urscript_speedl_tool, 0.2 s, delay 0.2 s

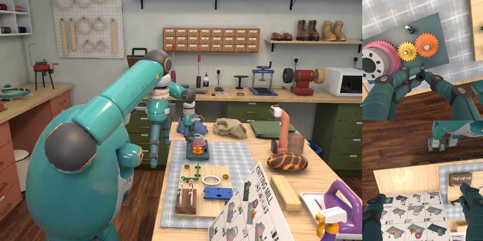R -59 322 741, 0 100 0, 10 0 100, 126, tips 0 -75 146, 12 74 147, -12 74 147. L 47 560 1427, 3 100 4, -38 5 -92, 3, tips 0 10 145, 12 -11 146, -12 -9 146. Base. Camera 1540, 0 30 95, 100 -1 0

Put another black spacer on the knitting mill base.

speedl(in_tool([0.000, 0.000, 0.000, 0.00, 0.00, 0.00]), a=5) # right
rq_move(0) # right
set_thumb([0.000, 0.000, 0.000]) # right
set_index([0.000, 0.000, 0.000]) # right
set_middle([0.000, 0.000, 0.000]) # right
speedl(in_tool([0.003, 0.003, 0.025, 0.01, -0.04, 0.00]), a=5) # left
rq_move(255) # left
set_thumb([0.000, 0.000, 0.000]) # left
set_index([0.000, 0.000, 0.000]) # left
set_middle([0.000, 0.000, 0.000]) # left
set_base([0.000, 0.000, 0.00])
